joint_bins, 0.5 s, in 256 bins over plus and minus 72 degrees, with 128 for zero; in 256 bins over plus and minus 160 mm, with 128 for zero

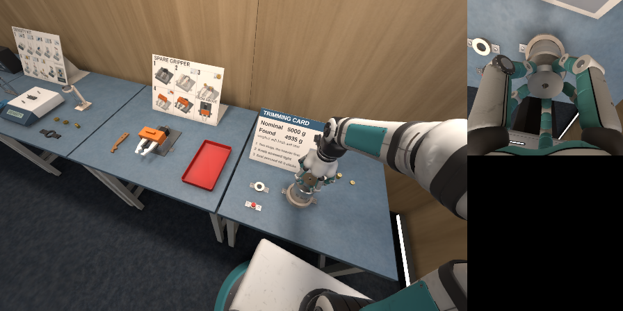R joints -21 5 125 0 51 142, 437 146 148, -1 0 -100, -52 -86 0, 51, tips 0 -34 146, 32 -14 146, 22 25 147, -17 28 147, -31 -8 146. Torso joints 593. Base. Camera 6 224 750, 52 29 -80, 49 -87 0

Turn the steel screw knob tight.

128 126 127 128 131 128 109 128 120 128 136 128 128 131 135 128 122 133 128 119 124 128 128 128 128 128
